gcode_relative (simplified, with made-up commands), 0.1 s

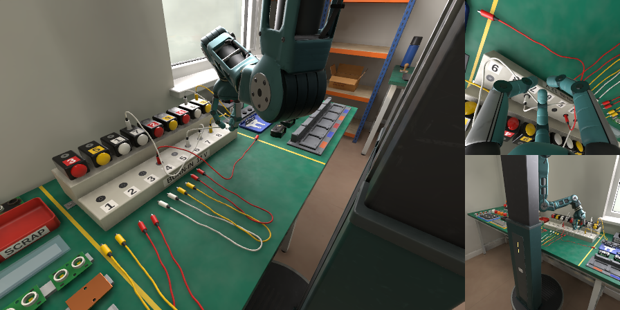R 321 -182 129, 2 3 -100, -13 99 3, 18, tips 0 -18 152, 15 9 152, -15 9 152. Base. Camera -50 304 442, 48 -66 -58, -80 -60 2

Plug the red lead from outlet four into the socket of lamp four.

G91 G1 X-2.2 Y-22.4 Z-4.1 A0.0 B-0.1 C1.4 S19.0
